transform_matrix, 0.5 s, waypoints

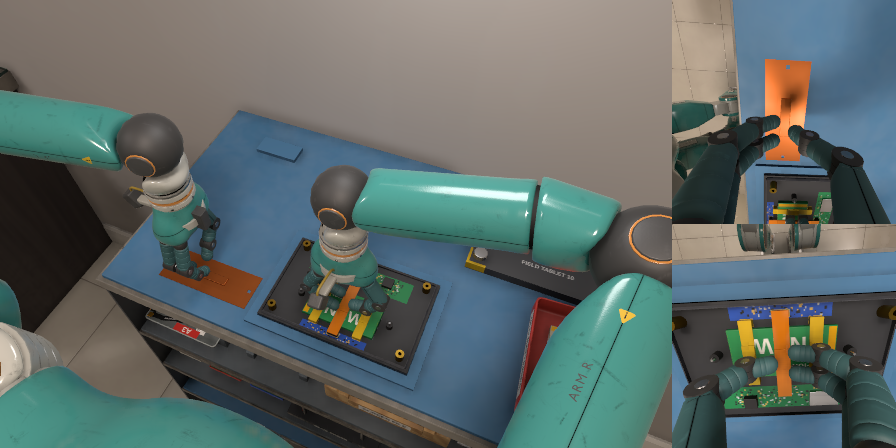R 401 -2 26, -2 0 -100, 1 100 0, 10, tips 0 -15 130, 12 12 131, -12 12 131. L 369 217 61, 1 0 -100, 100 0 1, 8, tips 0 13 146, 12 -12 147, -12 -12 146. Base. Camera 64 -163 700, 55 27 -79, 41 -91 -4
right matrix: -1.000 0.006 -0.021 0.401 0.006 1.000 0.002 -0.002 0.021 0.001 -1.000 0.026; gripper: 0.010; thumb: 0.000 -0.015 0.130; index: 0.012 0.012 0.131; middle: -0.012 0.012 0.131
left matrix: 0.002 1.000 0.008 0.369 1.000 -0.002 -0.003 0.217 -0.003 0.008 -1.000 0.061; gripper: 0.008; thumb: 0.000 0.013 0.146; index: 0.012 -0.012 0.147; middle: -0.012 -0.012 0.146
base: 0.000 0.000 0.000

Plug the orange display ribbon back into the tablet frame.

right matrix: -1.000 0.006 -0.013 0.401 0.006 1.000 0.012 -0.002 0.013 0.012 -1.000 0.026; gripper: 0.009; thumb: 0.000 -0.016 0.130; index: 0.012 0.013 0.131; middle: -0.012 0.013 0.131
left matrix: 0.001 1.000 -0.002 0.369 1.000 -0.001 -0.005 0.217 -0.005 -0.002 -1.000 0.051; index: 0.012 -0.011 0.146
